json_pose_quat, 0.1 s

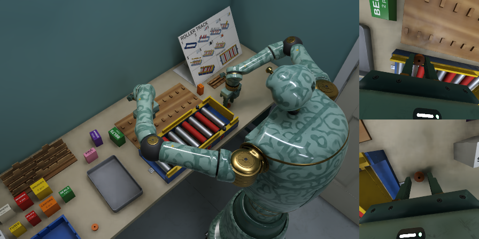R 453 -196 880, 0 0 -100, 0 -100 0, 42. L 572 254 975, 0 0 -100, 0 -100 0, 26. Base. Camera -160 758 2134, 44 -43 -79, -68 -73 1
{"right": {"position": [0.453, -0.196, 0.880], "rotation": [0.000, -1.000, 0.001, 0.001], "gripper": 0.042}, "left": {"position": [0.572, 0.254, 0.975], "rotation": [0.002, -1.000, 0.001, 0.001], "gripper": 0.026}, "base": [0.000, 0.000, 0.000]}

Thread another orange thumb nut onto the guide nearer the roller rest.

{"right": {"position": [0.452, -0.196, 0.866], "rotation": [0.000, -1.000, 0.001, 0.000]}, "left": {"position": [0.571, 0.254, 0.975], "gripper": 0.000}}
